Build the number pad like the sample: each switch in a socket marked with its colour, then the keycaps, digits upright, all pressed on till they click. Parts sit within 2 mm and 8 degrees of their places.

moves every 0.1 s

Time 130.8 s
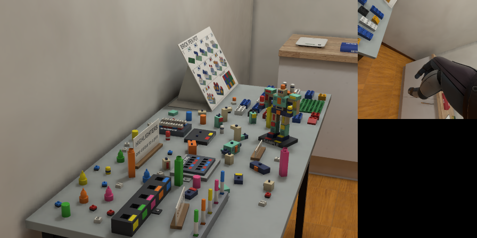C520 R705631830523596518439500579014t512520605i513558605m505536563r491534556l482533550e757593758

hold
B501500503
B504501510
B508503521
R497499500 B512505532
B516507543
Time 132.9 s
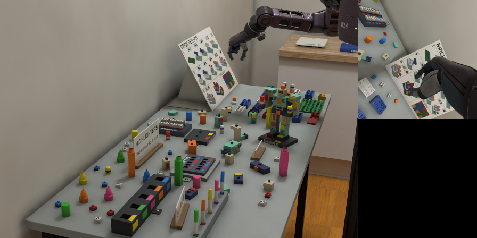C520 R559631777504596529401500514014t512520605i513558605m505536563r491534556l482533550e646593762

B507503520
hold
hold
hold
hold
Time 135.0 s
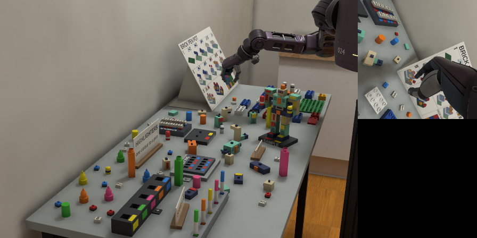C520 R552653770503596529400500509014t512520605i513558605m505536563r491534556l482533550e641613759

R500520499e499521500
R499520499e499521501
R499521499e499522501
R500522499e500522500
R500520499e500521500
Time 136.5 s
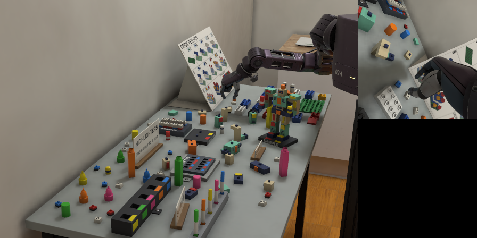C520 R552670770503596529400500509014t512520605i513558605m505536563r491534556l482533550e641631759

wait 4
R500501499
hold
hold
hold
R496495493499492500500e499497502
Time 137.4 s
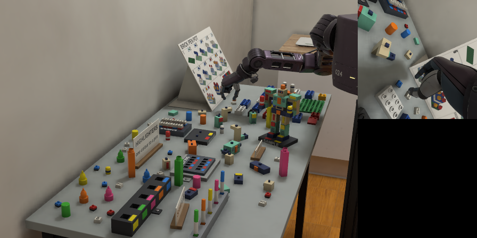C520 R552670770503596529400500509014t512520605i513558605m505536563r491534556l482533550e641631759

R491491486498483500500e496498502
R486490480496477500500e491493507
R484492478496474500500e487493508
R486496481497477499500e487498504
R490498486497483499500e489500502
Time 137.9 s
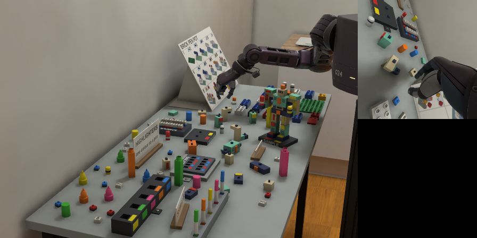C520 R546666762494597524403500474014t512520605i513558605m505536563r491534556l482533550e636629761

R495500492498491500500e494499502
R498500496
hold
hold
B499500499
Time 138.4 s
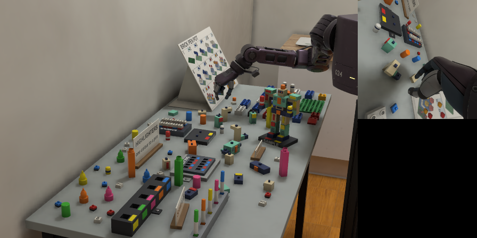C520 R544666759491597521407500463014t512520605i513558605m505536563r491534556l482533550e635629762

B495498489
B488495473
B480493455
B475492443
B473491439
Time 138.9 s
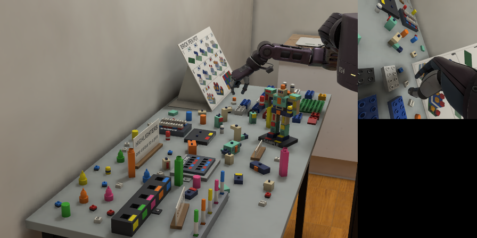C520 R566667781495598521403500477014t512520605i513558605m505536563r491534556l482533550e653629769

B475491444
B480493455
B488496472
hold
hold
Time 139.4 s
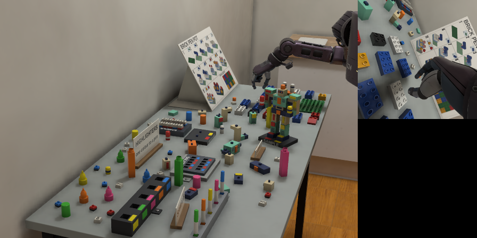C520 R585666795497597522401499488014t512520605i513558605m505536563r491534556l482533550e674629775

hold
hold
hold
hold
hold
hold
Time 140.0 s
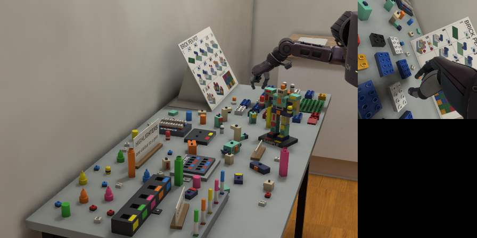C520 R585666795497597522401499488014t512520605i513558605m505536563r491534556l482533550e673629775

R484497501500498500500
R468495503499495499500
R455496499498488499500
R450499493497480499500
R455500486496471498500
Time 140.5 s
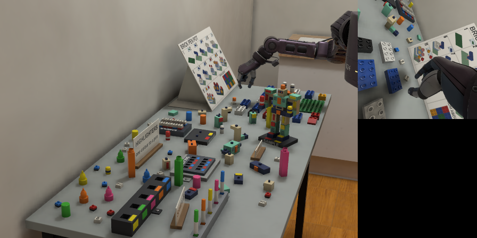C520 R568666795495598518404500471014t512520605i513558605m505536563r491534556l482533550e657624783

R464502481495466498500
R473503476495463498500
R480504474495462497500
R487504472496462496500
R491504472497464496500e458496493
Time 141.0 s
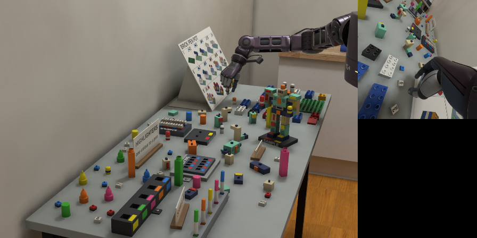C520 R555668784493600507437501423014t512520605i513558605m505536563r491534556l482533550e632616785

R495506476498469496500e464499491
R497507480498475496500e469501490
R497509481498478497500e472499490
R498512484499481497500e474494492
R499516487500485498500e479496492
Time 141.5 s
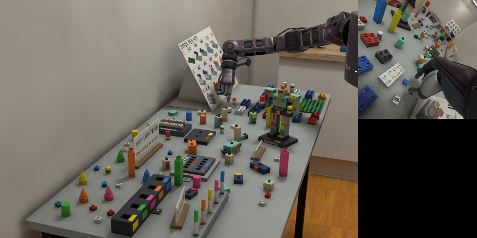C520 R552672772499600500485500401014t512520605i513558605m505536563r491534556l482533550e616615781

R500514492500491498500e486498493
hold
hold
hold
hold
hold
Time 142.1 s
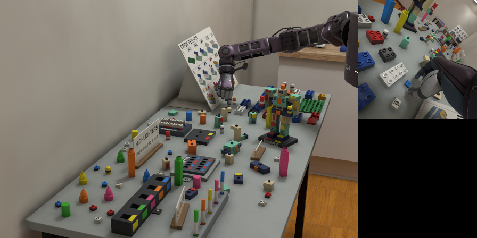C520 R552676770500600500493500400014t512520605i513558605m505536563r491534556l482533550e612614779

R501508497501500501500
R501515495501501501500e499503498
R501517495e497503497
R501513498e495503497
R501509499e497503497
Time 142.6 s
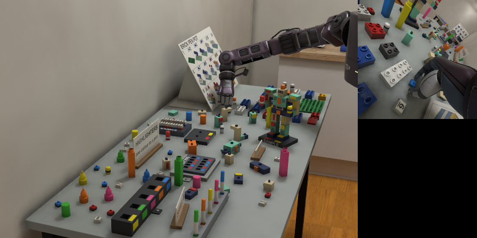C520 R552682769500600500492500400014t512520605i513558605m505536563r491534556l482533550e612616778

R501504499e497500499
R501502499e498500499
hold
Rt501501500
hold
Rt501506500i500496501
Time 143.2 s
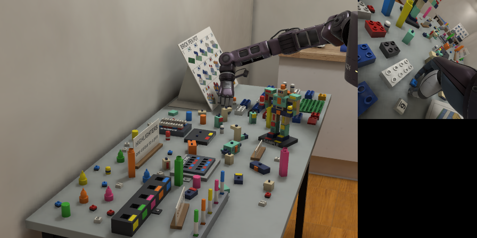C520 R553683769499600500492500400014t512520605i513558605m505536563r491534556l482533550e611615778

Ri500496500
Rt500506500i500495500
Rt500505500i501493500
Rt500505500
Rt500505500i501492500
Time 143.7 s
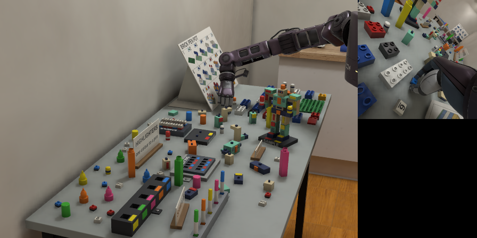C520 R552683769499600500492500400004t513529605i513555607m505536563r491534556l482533550e611615778

Rt500505500i501490499
Rt500502499i501492498
Rt501508497i502486496m500500498r500500499l500500499
Rt501513495i503482493m500500497r500500497l500500498
R500502501t502516494i503481493
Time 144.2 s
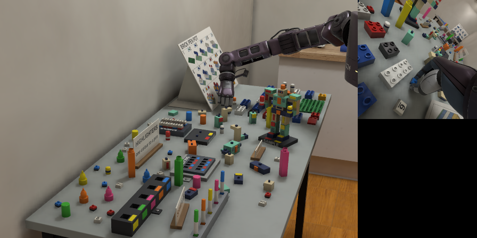C520 R552683769499600500492500400002t513529605i513552606m505537561r492534554l482533548e611615778

R501499500m500500497l501500498
R500493498i503484494m500500497r500500498l501500498
R498483491i503484494r500500498
R495472482500500499500m500500497r500500498l500500498
R493464473500501498500
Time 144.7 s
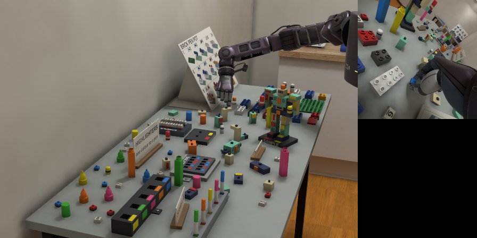C520 R551677766500600500492500400001t513530604i515551606m505537557r492533551l483533546e612612780

R491462468500502497500m500500497r500500498l500500498
R488468461499504496500
R485478455499505496500e486498493
R484488450499507496500m500501498r500501498l500501499e482500490
R483495448499510495500
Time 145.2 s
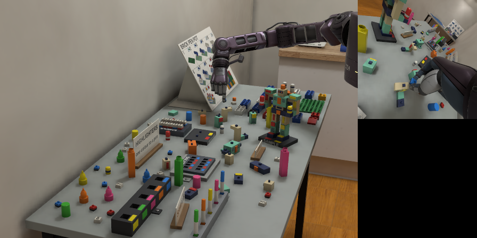C520 R544662742508600499482501402002t513530604i515551606m505537553r492534549l482534544e607609778

R483499447498513495500
R483500447498514496500
R484500447498516496500
R484500447498519496500
R484500447498521496500t503515494r500501499l500501499
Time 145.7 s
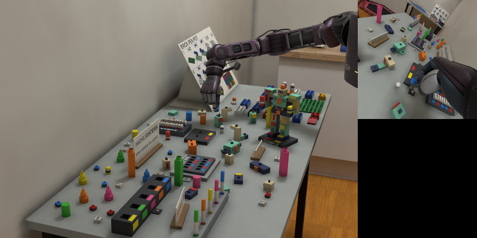C520 R536663716515599494458501409002t513530604i515551606m505538553r492534548l482534544e597615768

R484500448498523497500
R484500447498525499500
R485500447499528500500
R486502448500530501500t503515495i501484494r499501500
R485503447502531502500
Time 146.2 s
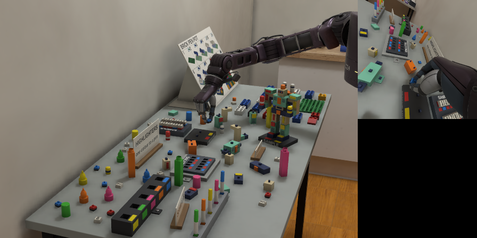C520 R526663686511598485418501443002t514529604i513551606m505538553r491535547l482535543e588619756

R485505446504533503500
R485506447506535503500e479512444
R486507450508536503500e481509435
R486508451508537502500e484505425
R487512453508537501500e487495418
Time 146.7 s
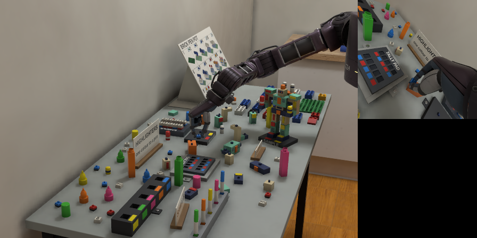C520 R517667659501600493400501502002t515529604i513551606m505538553r491536547l482535543e577624725

R489517458508535500500t500516494e493484415
R492519470507526500500e501484430
R496518484504516500500e505490453
R499511495
hold
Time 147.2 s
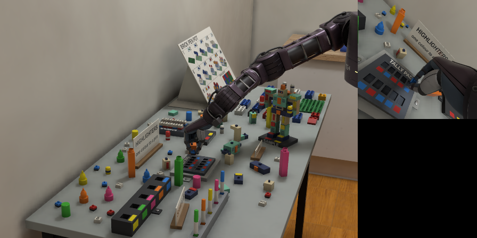C520 R514675648500600500406500534002t515529604i513551606m505538553r491536547l482535543e577618695

R501501501500501500500
hold
R501500499
hold
R501500500500499500500t500515494
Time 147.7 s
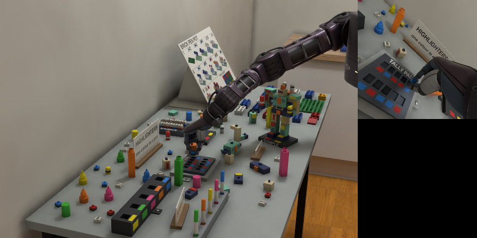C520 R514675648500600500406500535002t515529604i513551606m505538553r491536547l482535543e577618694

R501504500500495500500
R501507500500491500500
R501505500500492500500
hold
hold
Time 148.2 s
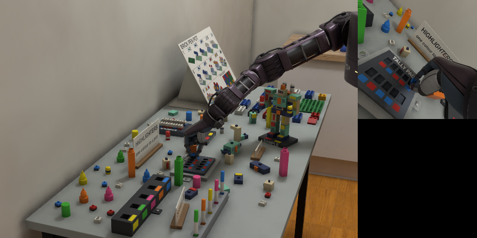C520 R514678649500600500403500525002t514529604i513551606m505538553r491536547l482535543e577620697

hold
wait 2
Rt500515494
hold
R502499500
hold
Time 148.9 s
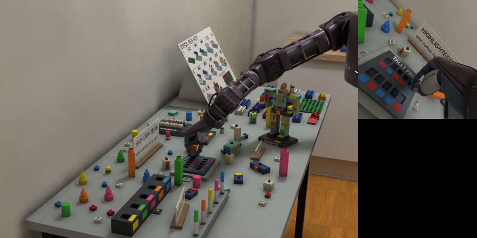C520 R514677649500600500403500526002t513529604i513551606m505538553r491536547l482535543e577620697

hold
R500500499501505500500
R499500499501508500500
R500500498500506501500
hold
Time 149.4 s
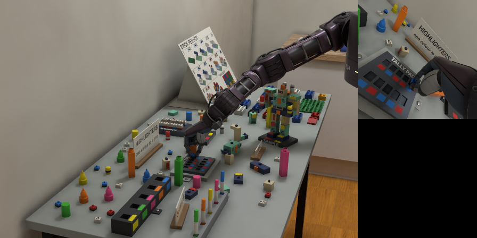C520 R514678648500600500406500533002t513529604i513551606m505538553r491536547l482535543e578620694

hold
hold
R500500500500501500500t500508498i501492498
Rt501500500i500499500
R501499500500501499500t500498500i500502500
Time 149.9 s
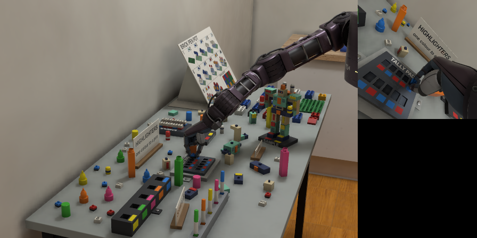C520 R514678648500600500406500534004t513528604i513552606m505538553r491536547l482535543e578620693

Rt500496500i499504500
Rt500492500i500508499m500500502r500500501l500500501
Rt500492500m500497504r500499504l501498503
Rt500496500i500504499m500499506r500499503l500499503
R501498500m500500505r500499505l501499505
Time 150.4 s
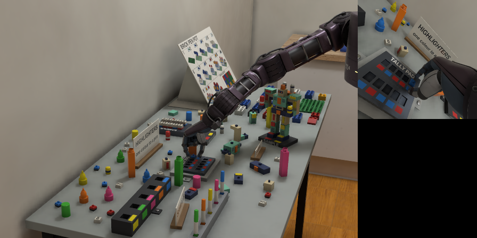C520 R514678649501600500406501534015t513520604i513559605m505536556r491535550l482534545e578619693

R501491500i500499500m500501505l500499504
R502485499499500499500m500501503r500499504
R507488497497501493500m500500502r500500502e495490503
R512496495496501488500m500500502r500500502l501500501e495488498
R509499495497500490500
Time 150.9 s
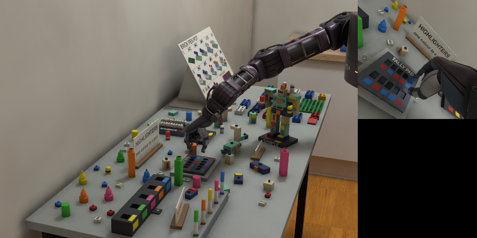C520 R517674647511599496407512535014t513520604i513559605m505536562r491534555l482533549e576616694

hold
hold
R501499500
hold
R501501500
R501504500499500500500
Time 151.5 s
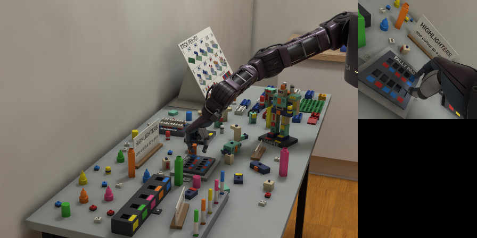C520 R517674647513599495407514535014t513520604i513559605m505536562r491534556l482533550e576615694

R501509499e501500498
R501513500e501500495
R501515499
R503517499
R504517499500500499500
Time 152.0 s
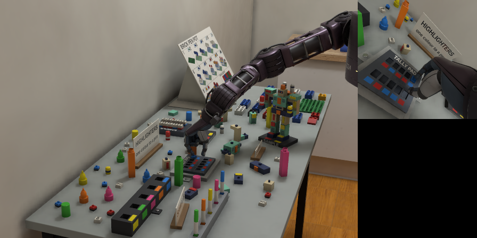C520 R516676647511599495407512535013t513520604i513556604m505536562r491534556l482533550e576615692

Ri500504502
hold
Ri500506503
R504514498i499507503
R503503499i499508503
R501490502501500498500i499509503
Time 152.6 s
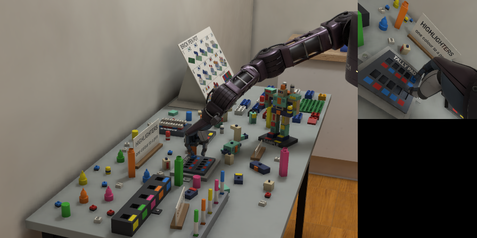C520 R516676647510599495407511535013t513520604i513555604m505536562r491534556l482533550e576615693

R499483513503501505500e490489524
R501478525504501512500i500501500e486482538
R503481540503501509500i500496499e486475547
R501484550502501503500e489470549
R499490554501501500500i500497499e493468547
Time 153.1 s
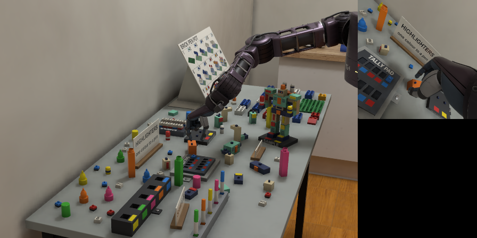C520 R516668663499600500407499536015t513520604i513560606m505536562r491534556l482533550e570605712

R500494553500502499500e497469542
R501498544e500478533
R501501532e502490524
R500501517e501497512
hold
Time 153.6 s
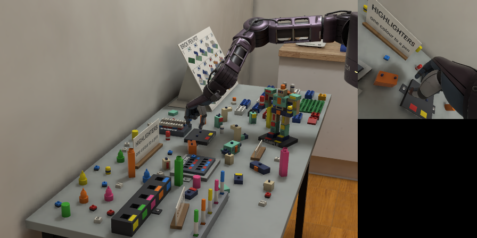C520 R516667683500600499408500538014t513520604i513558605m505536562r491534556l482533550e570596728

hold
hold
B501500501
B505502510
B512506527
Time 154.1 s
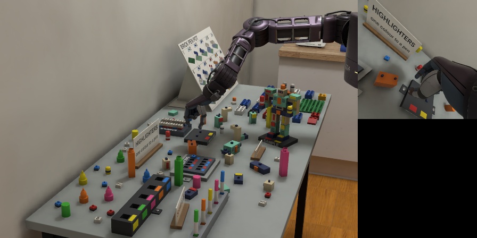C520 R515667682500600499407500537014t513520604i513558605m505536562r491534556l482533550e569596727

B520510545
B526513556
B529514560
B527513557
B521510546
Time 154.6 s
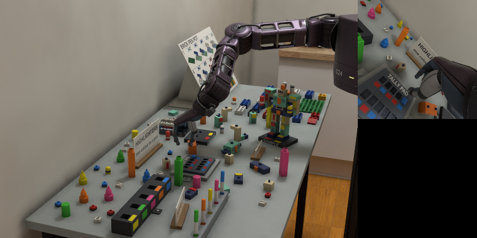C520 R506667645500600500402500520014t513520604i513558605m505536562r491534556l482533550e550596697

B513507529
hold
hold
hold
hold
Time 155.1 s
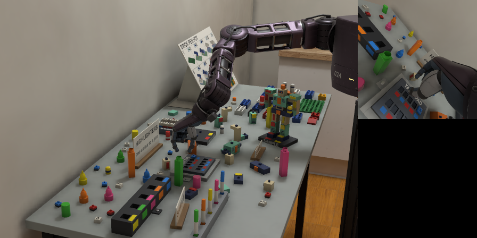C520 R505666631500600500401500513014t513520604i513558605m505536562r491534556l482533550e546595689

hold
hold
hold
hold
hold
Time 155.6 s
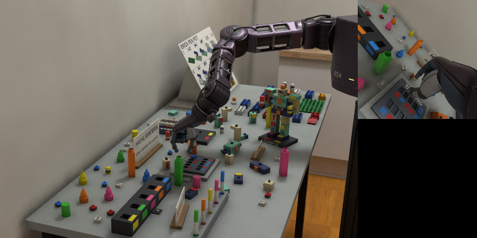C520 R505667631500600500401500513014t513520604i513558605m505536562r491534556l482533550e546596688

hold
R497498514
R492498529500501500500
R488501543
R486507549500502500500e502499537
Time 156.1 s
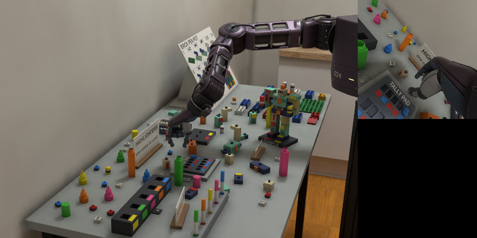C520 R501667644500600500401500514014t513520604i513558605m505536562r491534556l482533550e546595698

R486513550e504503536
R486516548e505506532
R490517539501501500500e505505523
R493514527
R497508513
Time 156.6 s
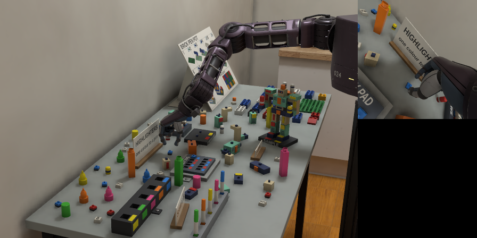C520 R495675665501600500401501516014t513520604i513558605m505536563r491534556l482533550e548597712

R500502504500501501500
R501499500
hold
R501501500
R501511499500499500500
